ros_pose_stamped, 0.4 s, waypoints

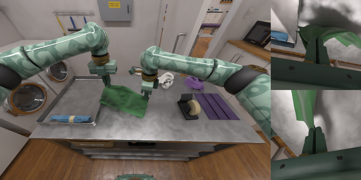R 476 -58 112, -5 1 -100, 97 -23 -5, 3. L 506 140 173, -8 0 -100, 0 -100 0, 3. Base. Head 0 45. Camera 163 0 477, 71 0 -71, 0 -100 0
right_pose: {position: {x: 0.4760, y: -0.0577, z: 0.1116}, orientation: {x: -0.785, y: -0.619, z: 0.015, w: 0.022}}
right_gripper: {position: 0.0032}
left_pose: {position: {x: 0.5059, y: 0.1399, z: 0.1726}, orientation: {x: -0.999, y: 0.002, z: 0.040, w: 0.000}}
left_gripper: {position: 0.0031}
base: {forward: 0.0000, left: 0.0000, turn_left: 0.000}
head: {pan: 0.000, tilt: 0.786}

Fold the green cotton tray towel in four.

right_pose: {position: {x: 0.4368, y: -0.0805, z: 0.1719}, orientation: {x: -0.724, y: -0.688, z: 0.034, w: 0.031}}
right_gripper: {position: 0.0000}
left_pose: {position: {x: 0.4470, y: 0.1402, z: 0.1864}, orientation: {x: -0.999, y: 0.002, z: 0.051, w: 0.000}}
left_gripper: {position: 0.0046}
head: {pan: -0.001, tilt: 0.786}
